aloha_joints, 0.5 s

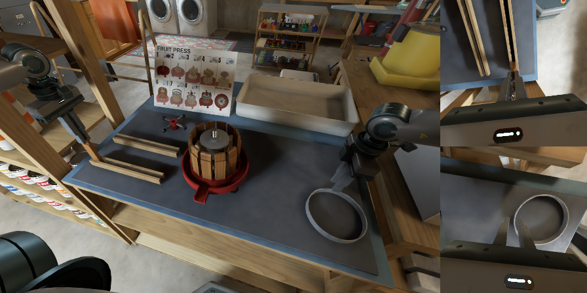R joints 101 45 -114 112 -89 72 -24, 559 -245 61, 1 0 -100, -100 1 -1, 24. L joints 129 90 -125 106 91 -94 106, 439 604 144, 0 0 -100, -100 0 0, 8. Torso joints 657. Base. Head 17 46. Camera 131 24 583, 66 20 -72, 29 -96 0
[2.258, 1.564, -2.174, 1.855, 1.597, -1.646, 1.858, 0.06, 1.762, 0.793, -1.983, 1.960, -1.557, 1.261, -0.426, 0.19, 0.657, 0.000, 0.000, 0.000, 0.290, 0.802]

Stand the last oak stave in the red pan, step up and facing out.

[2.305, 1.536, -2.084, 1.861, 1.655, -1.774, 1.718, 0.00, 1.762, 0.793, -1.983, 1.960, -1.557, 1.261, -0.426, 0.19, 0.657, 0.000, 0.000, 0.000, 0.289, 0.802]
